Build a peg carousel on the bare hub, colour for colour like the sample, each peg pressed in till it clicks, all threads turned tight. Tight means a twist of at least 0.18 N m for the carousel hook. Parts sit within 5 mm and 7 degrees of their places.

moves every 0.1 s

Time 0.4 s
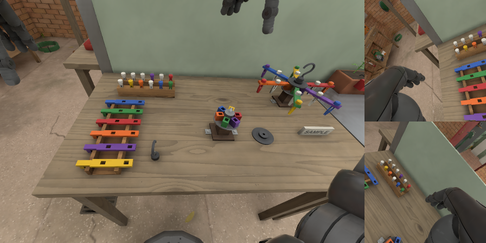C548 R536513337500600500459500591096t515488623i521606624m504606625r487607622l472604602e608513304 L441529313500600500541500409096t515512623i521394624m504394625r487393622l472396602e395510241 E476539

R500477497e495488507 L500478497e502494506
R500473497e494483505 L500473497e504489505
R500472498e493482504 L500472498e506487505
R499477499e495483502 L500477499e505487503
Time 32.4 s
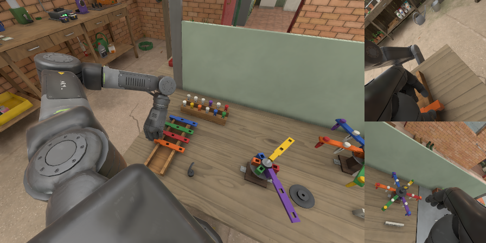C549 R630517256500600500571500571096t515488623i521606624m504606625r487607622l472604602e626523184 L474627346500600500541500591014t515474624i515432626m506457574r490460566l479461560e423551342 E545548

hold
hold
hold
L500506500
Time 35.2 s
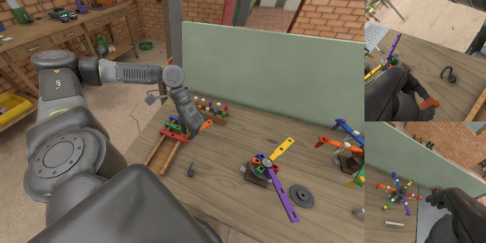C549 R630517256500600500571500571096t515488623i521606624m504606625r487607622l472604602e626524184 L512610334495600502428495569004t515468624i516442625m507455563r490458556l478458551e424549343 E545548

L541494485503462499500e511496507
L537495486503465499500e516495510
L535495488503468499500
L532495489503470500500
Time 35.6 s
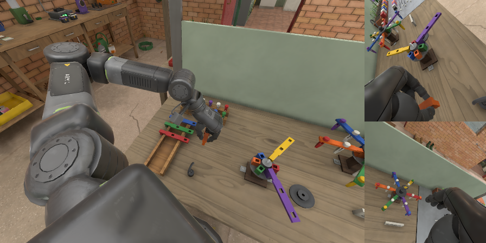C549 R630517256500600500571500571096t515488623i521606624m504606625r487607622l472604602e625523184 L527608328493600503404493525004t515468624i516442625m507455563r490457556l478458551e431547347 E545548

L532495488502470500500
L532495488502470499500
L534495488503468499500
L537494486504464499500
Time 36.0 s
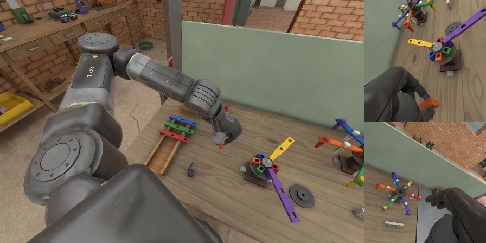C549 R630517256500600500571500571096t515488623i521606624m504606625r487607622l472604602e625523184 L541606323492600503402493480004t515468624i516442625m507455563r490457556l478458551e450544354 E545548

L540494485504462499500
L543494485504460499500
L543495485504460499500
L541495485504460499500
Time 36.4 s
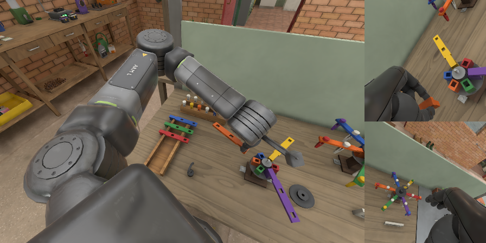C549 R630517256500600500571500571096t515488623i521606624m504606625r487607622l472604602e625523184 L559604317491600504430496429004t515468624i516442625m507455563r490457556l478458551e487543355 E545548

L535498486504464500500
L526505489504473500500e554501476
L515512493503484500500e534501482
L506515498501492500500e516504491
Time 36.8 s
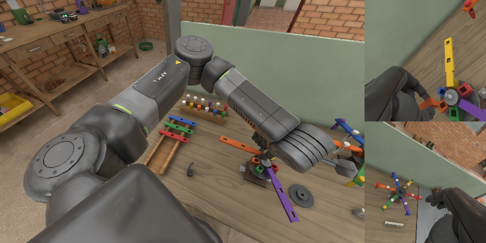C549 R629517256500600500571500571096t515488623i521606624m504606625r487607622l472604602e624523185 L570607313489599505458500409004t515468624i516442625m507455563r490457556l478458551e511544346 E545548

L500514500e506506497
L499507501500500499500
hold
hold
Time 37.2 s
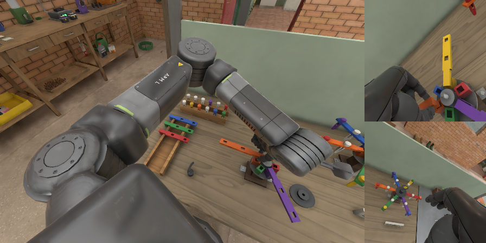C549 R629516256500600500571500571096t515488623i521606624m504606625r487607622l472604602e625523185 L570610313490599505459500409004t515468624i516442625m507455563r490457556l478458551e512545344 E545548

hold
hold
L498499500
L497499500
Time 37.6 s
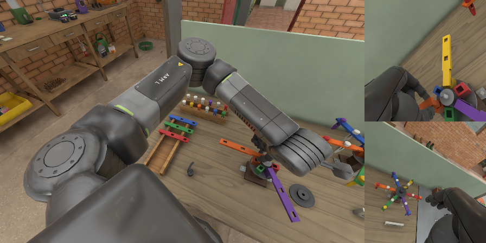C549 R629516256500600500571500571096t515488623i521606624m504606625r487607622l472604602e625523185 L570610313490599505459500409004t515468624i516442625m507455563r490457556l478458551e512545345 E545548

L496499501t503481494
hold
L498499500
hold
hold
